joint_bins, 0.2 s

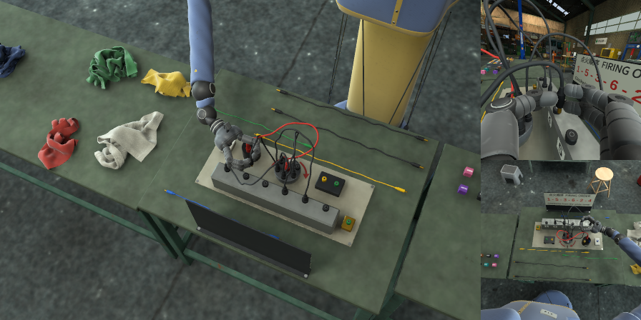R joints 47 56 -78 90 -1 38 143, 817 -189 1058, 32 94 -9, 95 -32 5, 7, tips 0 -16 158, 15 13 160, -15 15 161. Torso joints 931. Base. Camera 1469 322 2623, -36 -31 -88, -51 86 -9

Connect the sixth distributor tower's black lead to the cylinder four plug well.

128 115 127 120 129 125 127 0 128 128 128 128 128 128 128 128 128 128 128 128 128
